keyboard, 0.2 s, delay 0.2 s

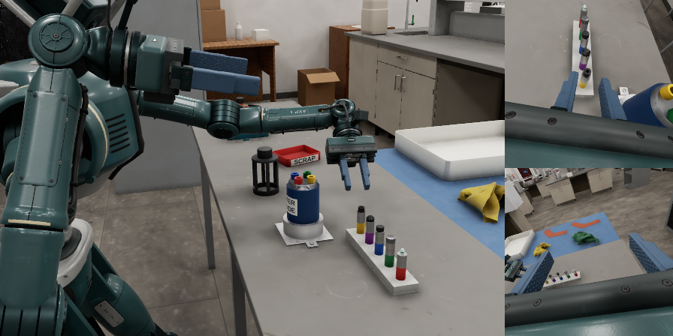R -16 104 614, 97 20 13, 12 3 -99, 110. L 217 433 1058, 2 56 -83, -100 0 -3, 31. Base. Camera 553, -1 34 94, 100 4 0

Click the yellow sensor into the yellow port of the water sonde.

L> d1 f20 s13
